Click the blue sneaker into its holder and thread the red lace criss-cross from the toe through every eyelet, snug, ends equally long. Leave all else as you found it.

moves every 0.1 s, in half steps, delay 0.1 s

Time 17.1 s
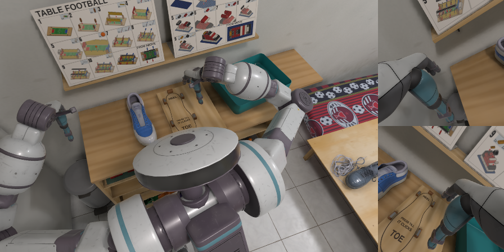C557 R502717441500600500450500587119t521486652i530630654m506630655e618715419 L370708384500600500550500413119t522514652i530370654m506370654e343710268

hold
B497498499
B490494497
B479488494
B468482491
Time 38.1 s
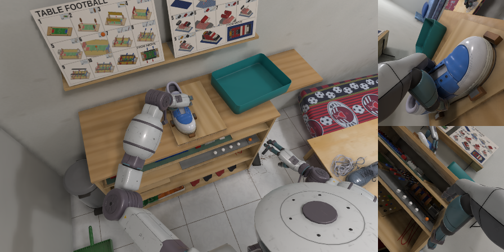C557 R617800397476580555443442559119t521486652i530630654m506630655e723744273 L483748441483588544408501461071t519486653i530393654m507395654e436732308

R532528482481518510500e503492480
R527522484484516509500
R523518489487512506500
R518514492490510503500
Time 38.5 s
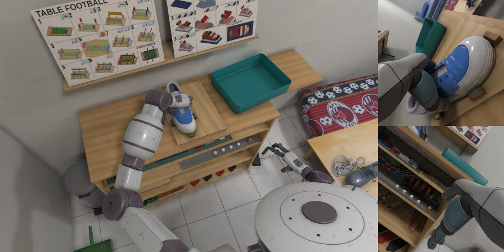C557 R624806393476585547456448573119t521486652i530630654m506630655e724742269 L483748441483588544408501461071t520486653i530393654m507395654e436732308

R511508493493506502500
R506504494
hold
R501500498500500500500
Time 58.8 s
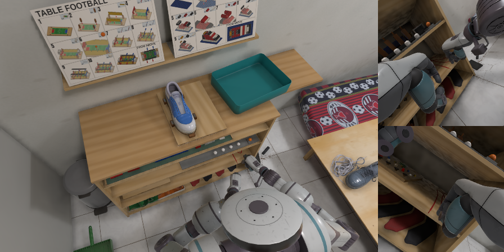C557 R597889425474588540451453573000t529555600i526560654m508554593e701832303 L571873383503597526488526404003t524459633i527425635m509446593e471860285

R570472442492476493500i500501500
R562476450491478495500
R553480458493480495500
R545484463493482495500
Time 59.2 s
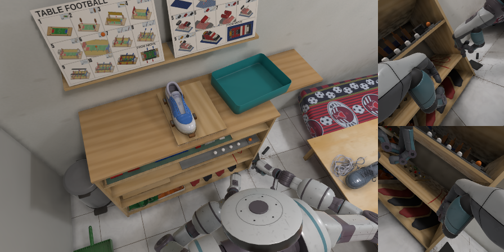C557 R611884413473591531438459567000t529554600i526559653m508554593e720802308 L571873383503597526488526404003t524459633i527425635m509446593e471860285

R525490477
R509496493
hold
hold
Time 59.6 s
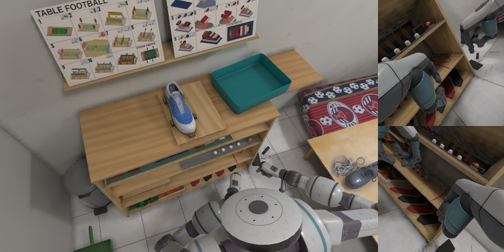C557 R617881408472593526432462563000t529554600i526559653m508554593e725787312 L571873383503597526488526404003t524459633i527425635m509446593e471860285

hold
Rt500501509i498512503
Rt498492533i496534505
Rt494464552i496549504
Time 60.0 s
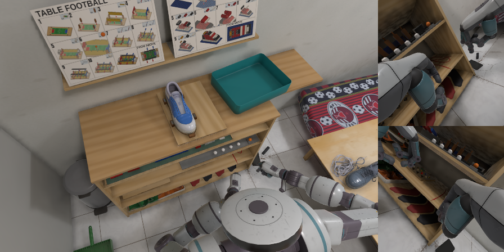C557 R617881408472593526432462563000t529554604i525564655m508554593e725787312 L571873383503597526488526404003t524459633i527425635m509446593e471860285

Rt493441543i497558497
Rt495441520
Rt498465502i500525495
Rt499485498
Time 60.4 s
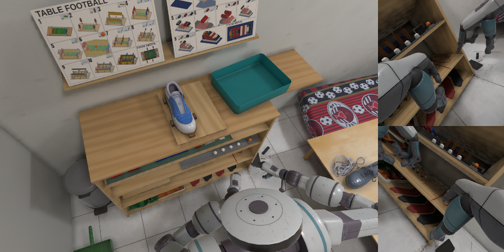C557 R617881408472593526432462563072t522496654i522621655m508554593e725787312 L571873383503597526488526404003t524459633i527425635m509446593e471860285

Rt500494498i500506498
Rt500497499
hold
R497500501t500505502i500492502
R489502507496500494500t500508501i500488502
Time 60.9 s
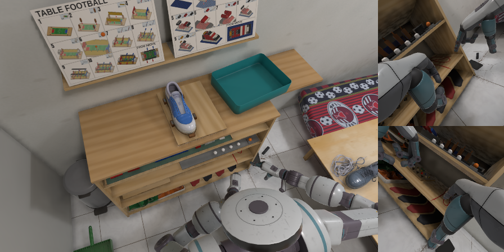C557 R617881408472593526432462563085t522486652i522630653m508554593e725787312 L571873383503597526488526404003t524459633i527425635m509446593e471860285

R481506512492500487500t500511501i500486501e495478562
R475506517490500481500t500512500i500489500e490472581
R475506517488500481500i500490500e488478576
R477504517488500481500i500490500e485488567
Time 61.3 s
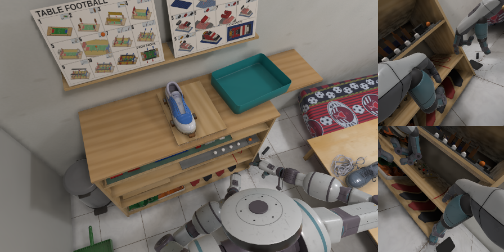C557 R614883410480596522429471564066t522497654i522614655m508554593e724784323 L571873383503597526488526404003t524459633i527425635m509446593e471860285

R479504516490502481500t500502498i500489493e484496556
R482504515492502482500t500505500i501489488e483504547
R483506513491500484500t499508500i502490483e480518538
R481504512491500484500t500509499i503491487e480532527
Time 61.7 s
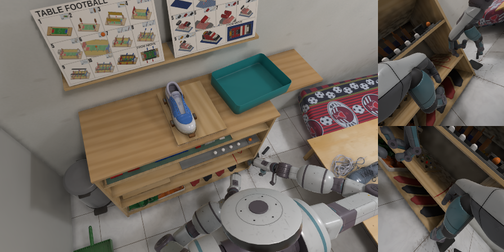C557 R610884413494599514427486567052t522504653i522599648m508554593e721783335 L571873383503597526488526404003t524459633i527425635m509446593e471860285

R481504512491500484500t501510492i502491492e479544518
R481504510492498487500t502512484i501491497e479546512
R484504509496494492500t502511482i501490500e483538505
R487504508501490498500t501510487i501495500e490522503
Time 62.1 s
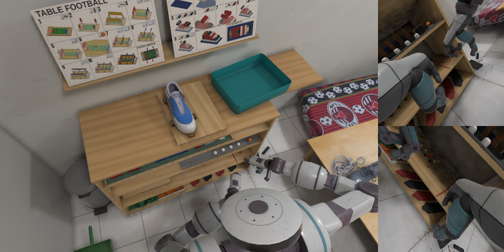C557 R607885415505600508426498567033t523517646i525587635m508554593e717791339 L571873383503597526488526404003t524459633i527425635m509446593e471860285

R492504506504488499500t500509494i500495500e494508504
R494502506504488499500t500509498i500496500e497498508
R494500504502488501500t500507499e499494508
R494500504502488501500t500507500
